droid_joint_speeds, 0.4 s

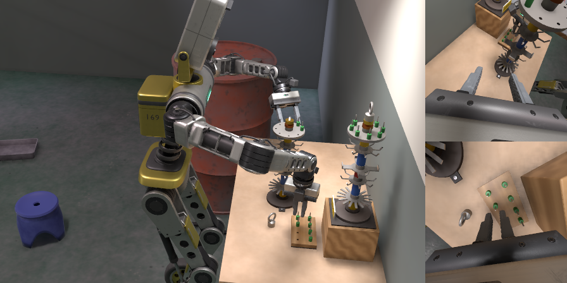R joints 94 36 -120 95 -89 62 -17, 452 -175 83, 0 0 -100, 97 -25 0, 16. L joints 39 68 -38 125 -86 58 -23, 405 158 248, 29 -67 -68, -92 -39 0, 56. Torso joints 426. Base. Camera 339 -1601 1205, -11 85 -52, 99 14 1

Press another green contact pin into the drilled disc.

[-0.15, -0.06, -0.03, -0.10, -0.09, -0.11, 0.01, 0.85, 0.00, 0.00, 0.00, 0.00, 0.00, 0.00, 0.00, 0.49, 0.000, 0.000, 0.000, 0.000]
